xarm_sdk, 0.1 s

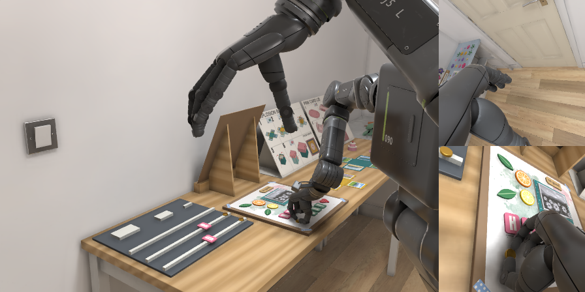R 157 -419 10, 0 0 -100, 42 -91 0, 5, tips 18 32 106, 18 60 108, 7 45 63, -10 43 56, -22 41 51. L 417 284 495, 0 0 -100, -100 0 0, 96, tips 15 12 123, 21 -106 124, 4 -106 125, -13 -107 122, -28 -104 102. Base. Camera 473 798 609, -4 -96 -27, -100 4 0
right.set_servo_cartesian([157.2, -419.5, 9.9, -179.8, 0.1, 25.0])
right.set_gripper_position(48)
right.move_thumb(17.7, 32.1, 106.4)
right.move_index(18.0, 60.0, 108.1)
right.move_middle(6.8, 45.0, 62.6)
right.move_ring(-9.7, 42.8, 55.9)
right.move_little(-21.9, 41.5, 51.3)
left.set_servo_cartesian([416.7, 284.4, 495.0, -179.9, 0.0, -90.0])
left.set_gripper_position(850)
left.move_thumb(15.0, 12.0, 123.1)
left.move_index(21.1, -105.7, 124.2)
left.move_middle(4.0, -106.2, 125.3)
left.move_ring(-12.5, -106.9, 121.5)
left.move_little(-28.1, -104.4, 102.2)
base.move(0.0, 0.0, 0.0)

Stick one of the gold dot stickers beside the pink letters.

right.set_servo_cartesian([157.3, -418.9, 12.7, -179.7, 0.2, 25.0])
right.set_gripper_position(32)
right.move_thumb(17.7, 32.1, 105.9)
right.move_index(18.0, 59.5, 107.6)
right.move_middle(6.8, 45.0, 62.5)
right.move_ring(-9.8, 43.0, 55.7)
right.move_little(-21.5, 41.5, 51.3)
left.set_servo_cartesian([417.3, 284.0, 494.9, -179.9, 0.0, -90.0])
base.move(0.1, 0.0, 0.0)
